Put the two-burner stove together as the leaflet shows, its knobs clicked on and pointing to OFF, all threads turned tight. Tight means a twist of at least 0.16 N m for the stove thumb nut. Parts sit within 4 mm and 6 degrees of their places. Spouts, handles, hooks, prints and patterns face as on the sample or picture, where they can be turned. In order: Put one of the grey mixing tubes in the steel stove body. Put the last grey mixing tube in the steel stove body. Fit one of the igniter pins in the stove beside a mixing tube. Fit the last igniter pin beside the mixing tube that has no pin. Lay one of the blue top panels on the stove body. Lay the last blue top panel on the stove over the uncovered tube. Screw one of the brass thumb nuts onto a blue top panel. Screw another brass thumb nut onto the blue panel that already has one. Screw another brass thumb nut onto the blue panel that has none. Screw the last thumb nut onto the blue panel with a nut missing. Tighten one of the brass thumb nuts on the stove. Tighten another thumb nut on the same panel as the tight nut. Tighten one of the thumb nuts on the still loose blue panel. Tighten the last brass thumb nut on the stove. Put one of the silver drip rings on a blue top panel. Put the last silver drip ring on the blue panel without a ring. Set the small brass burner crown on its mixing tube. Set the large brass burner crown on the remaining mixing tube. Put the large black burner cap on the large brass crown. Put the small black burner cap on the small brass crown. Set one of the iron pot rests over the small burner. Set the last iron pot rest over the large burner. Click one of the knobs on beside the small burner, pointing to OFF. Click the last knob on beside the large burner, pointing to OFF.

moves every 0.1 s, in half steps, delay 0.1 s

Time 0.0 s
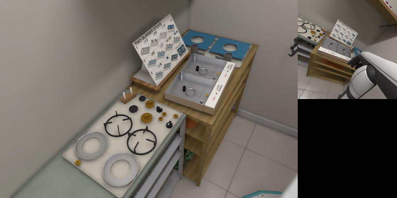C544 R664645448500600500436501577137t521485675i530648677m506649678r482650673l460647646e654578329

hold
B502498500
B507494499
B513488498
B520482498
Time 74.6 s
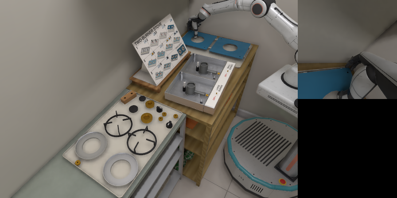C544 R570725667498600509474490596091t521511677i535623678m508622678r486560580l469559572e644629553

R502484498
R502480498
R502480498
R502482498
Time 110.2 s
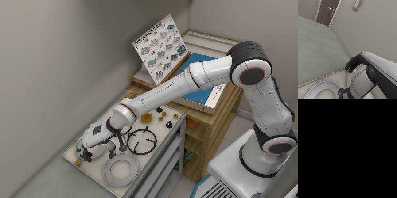C544 R431700374491600501400491497068t521521677i533610678m509611678r486557593l469555584e560588373

R524500522502524498500t500509500i500488500m500487500
R524500522502526498500t500510500i500488500m500488500
R524502524502526498500t500510500i500494500m500494499
R526502528502530498500t500510500i500496500m500497499
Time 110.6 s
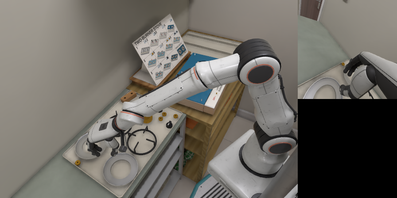C544 R435700378491600501401491513044t521531677i533596678m509596679r486557593l469555584e564586372

R530502534502536498500t500505499i500496499m500496499
R532502536502538498500t499500500i500499500m500500501
R539504541502544498500t500501500i500499500m500499500
R545506547502552498500t501514497i499494499m500495498r500500498l501501498
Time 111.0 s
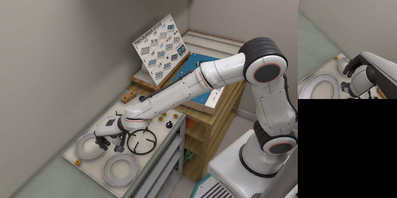C544 R442701385493600503409493540027t521541676i533589678m509589678r486557593l469555584e567585371

R550508553500558498500t500502500i500501500m500501500r500500501l501500500
R550508555500560498500t500499501m500502501
R550508555502560496500i501504501
R550510555502560496500
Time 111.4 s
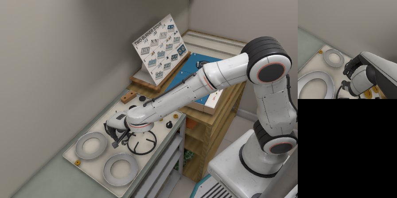C544 R451702397495600504433494574024t521545676i533589678m509589678r486557594l470555584e568584371

R550510555500560496500
R552510555500560496500
R552510555500560498500
R552510555500560498500
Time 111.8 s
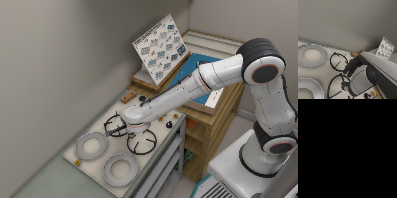C544 R462704408498600504472495596026t522543677i534590678m509590678r486557594l470555584e565585372

R552508557500560496500
R552508555500558496500
R552510555500560498500
R552510555498560498500
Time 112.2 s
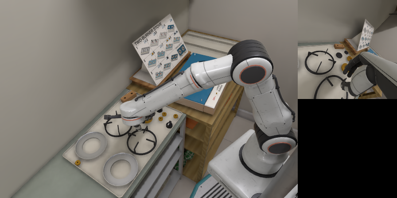C544 R471706419500600504511496599026t522543677i534590678m509590678r486557594l470555584e560588375

R552510555498560498500
R552510555500560498500
R552512555500560498500
R552512555498560500500
